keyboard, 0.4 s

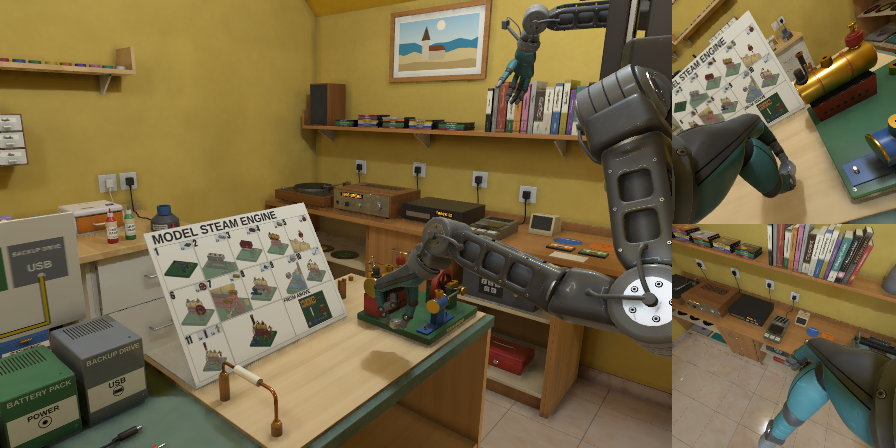R 535 -56 1549, -49 87 -2, 59 34 73, 96, tips 15 -12 123, 21 106 124, 4 106 125, -13 107 122. L 125 424 899, -1 100 0, 85 0 -53, 10, tips 15 -29 124, 15 -63 125, 6 -45 63, -10 -43 56. Base. Camera 503, 0 24 97, 100 -1 0

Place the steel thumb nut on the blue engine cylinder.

L> d58 r9 w38 x10
